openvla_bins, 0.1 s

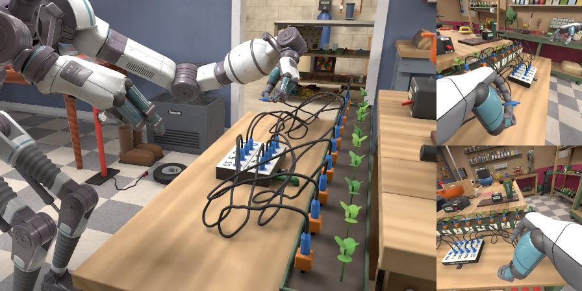R -147 -43 694, 39 52 76, 81 21 -55, 50, tips 21 9 154, 21 106 155, 9 55 93. L 159 -136 1202, -54 84 6, -37 -30 88, 0, tips 25 -42 133, 29 -68 135, 9 -56 78. Base. Camera 409, 0 -93 -37

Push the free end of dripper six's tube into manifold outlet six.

128 128 128 128 128 128 107 128 128 128 128 128 128 128 128 128 123 128 121 125 138 118 1 128 128 128 128 127 128 128 128 128 128 128 128
